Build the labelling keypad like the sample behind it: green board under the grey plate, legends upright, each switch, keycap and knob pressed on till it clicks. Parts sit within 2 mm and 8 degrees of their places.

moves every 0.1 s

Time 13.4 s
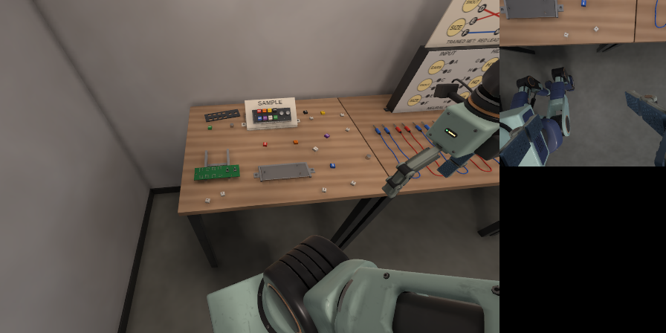C551 R587594313501600500595499533138e551512234

R500500500500500500460
R497500501500499500460
R493500503500498500460
R480500510500494500460
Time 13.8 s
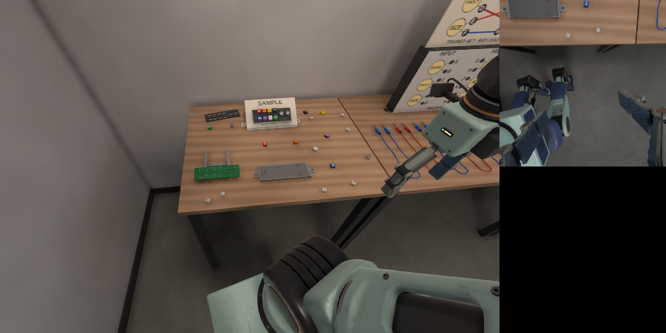C551 R585594315501600500594499535113e551512234

R464500519500488500460
R450500527500484500500
R440501531500481500500
R435505534500479500500e501492527
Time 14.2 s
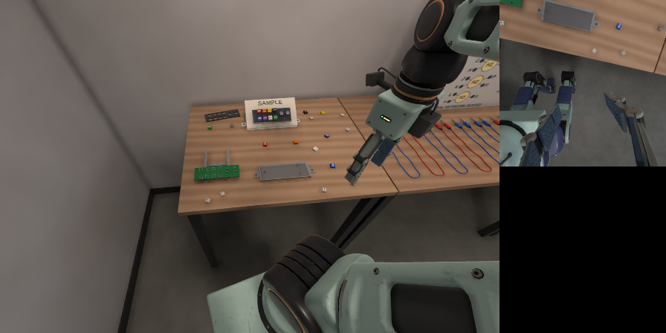C551 R562594327502600500581499558080e551510240

R434511534500478501500
R434520534500478502500
R435530534500479501500
R439535532501480501500
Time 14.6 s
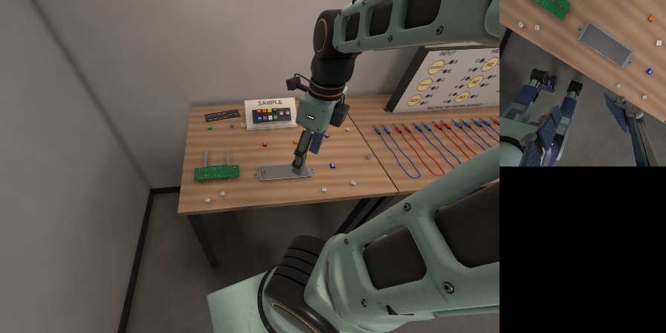C551 R533605343502600499558500581080e543503259

R447535528501483502500
R452534525501484502500
R450535528502483501500e423505539
R444541532502482501500e428514543
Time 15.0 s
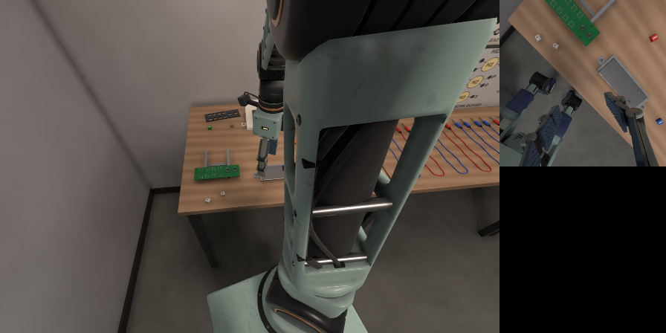C551 R510621355501600499535501594080e512502279

R441546534501481501500
R437547535502479501500
R438544533502480501500
R443541531501481502500
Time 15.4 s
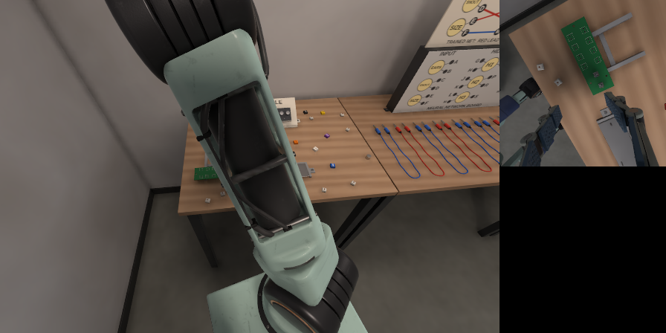C551 R483641369501600499505501600080e487514299

R454535526501485502500
R467528519502489501500
R480520512502493501500
R490514507
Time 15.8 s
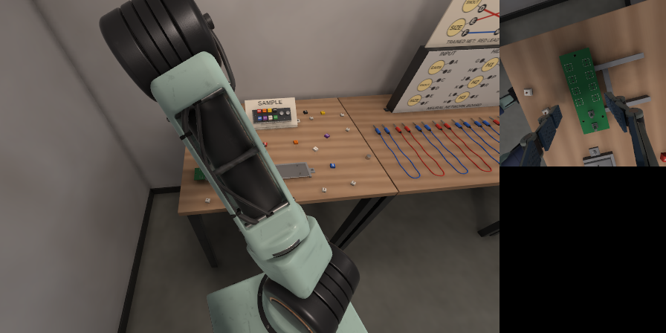C551 R471653376501600499491501600080e478525310

R497508503
R500503501
R501501501
hold
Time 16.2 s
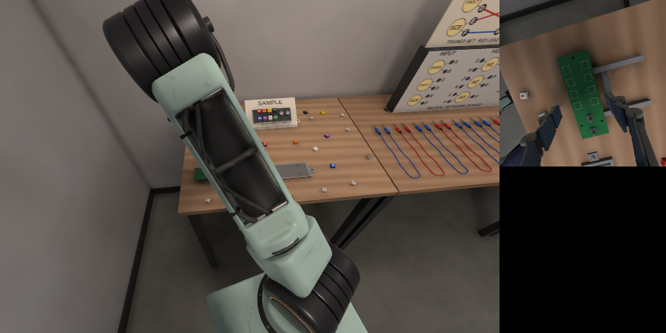C551 R470654377500600500491500600080e477526311

hold
hold
R499502501500499500500
R497505502
R497508503
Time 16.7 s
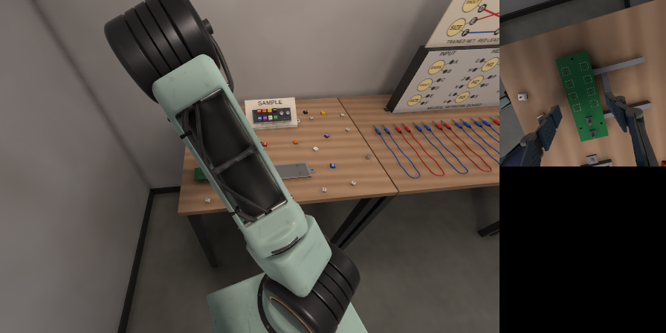C551 R469656377500600500490500599080e477527312

R497509503e495506503
R498507501e495505502
R499505500e498502501
R500504500e500501501
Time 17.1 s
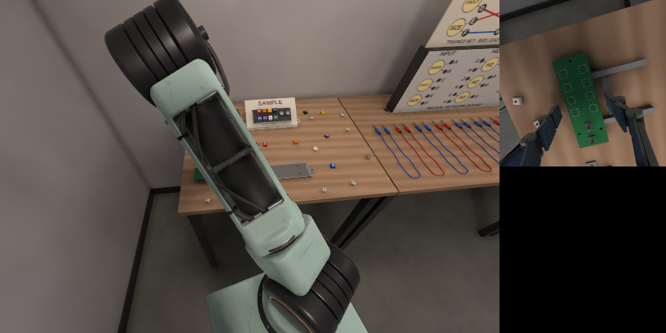C551 R469659378500600500490500599080e475529313

Re500501501
R500501500
R500500500500500501468
hold
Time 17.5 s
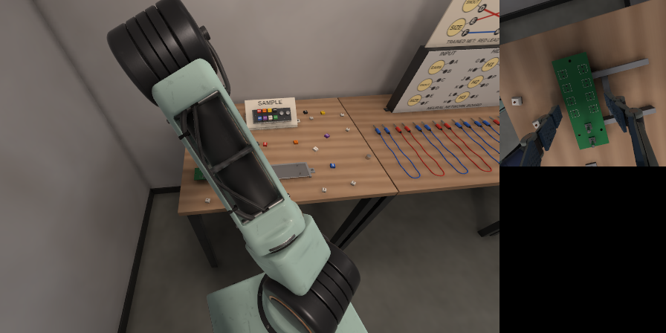C551 R469659378499600500490500599076e475529314

hold
hold
hold
hold
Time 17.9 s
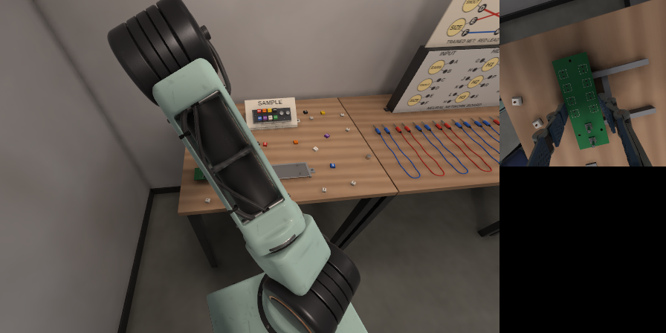C551 R469659378499600500490500599057e476529314

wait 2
R501496500
R504490500
R513482500
R526477500
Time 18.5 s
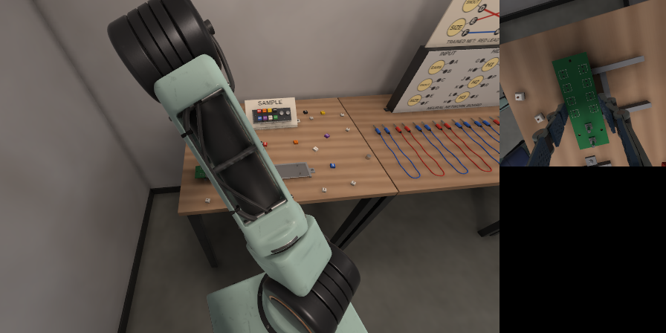C551 R471655378499600500490500599057e478526312

R544482501500500500500e520485497
R558490502e523488503
R565497501e527491508
R568499501
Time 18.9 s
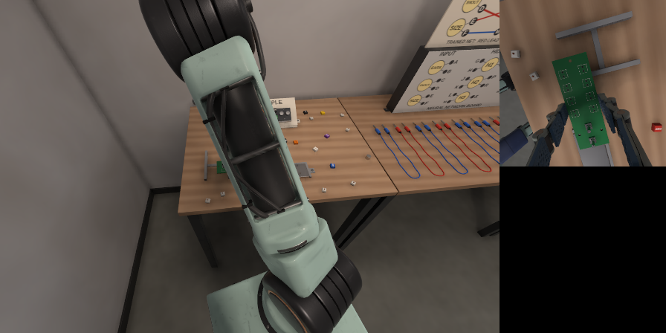C551 R495650378499600500490500599057e489521313

R567500501
R565500501
R559500501
R549500501e517502509
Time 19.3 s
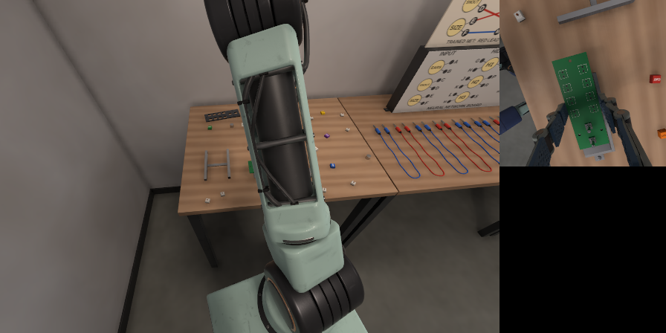C551 R524650378499600500490500599057e502519318

R535503501
R523506501
R511509501
R504511500
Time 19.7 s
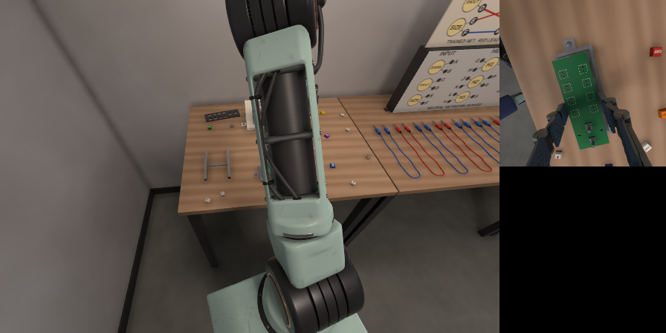C551 R535652378499600500490500599057e506521321

R501509500
R500505500
hold
hold
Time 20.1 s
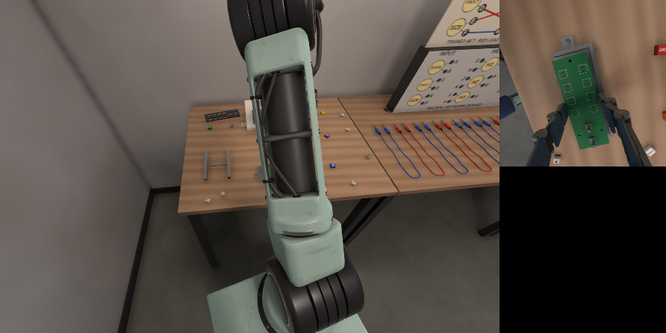C551 R535655378500600500490500599057e507522323

hold
R499500500
R498501501
R497502502
R498503502
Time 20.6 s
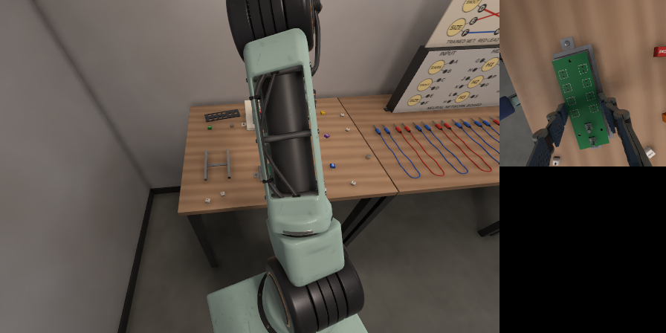C551 R534655379500600500490500599057e506523323

R499503501
R500503500
R500504500
R500505499
